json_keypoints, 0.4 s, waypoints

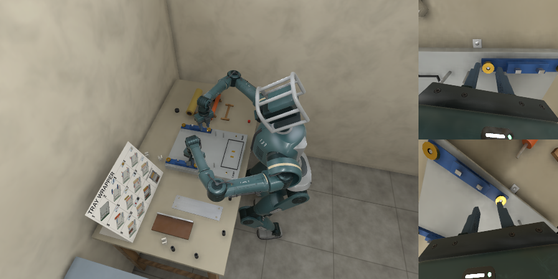R 427 -236 104, 4 1 -100, -84 -55 -4, 38. L 473 21 76, 0 -1 -100, 89 -46 0, 35. Base. Camera 333 847 1334, 4 -62 -78, -100 -1 -5
{"right": {"points": [422.0, -236.7, 223.9, 451.3, -219.6, 105.2, 402.5, -251.5, 102.9]}, "left": {"points": [473.1, 22.1, 196.2, 497.4, 7.8, 76.3, 448.3, 33.4, 76.1]}, "base": [0.0, 0.0, 0.000]}

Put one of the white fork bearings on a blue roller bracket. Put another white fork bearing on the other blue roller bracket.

{"right": {"points": [497.5, -184.8, 221.1, 533.5, -153.3, 107.2, 503.0, -202.4, 99.0]}, "left": {"points": [437.9, 67.7, 212.8, 467.2, 60.4, 92.9, 408.2, 72.9, 92.8]}, "base": [0.0, -0.1, 0.000]}
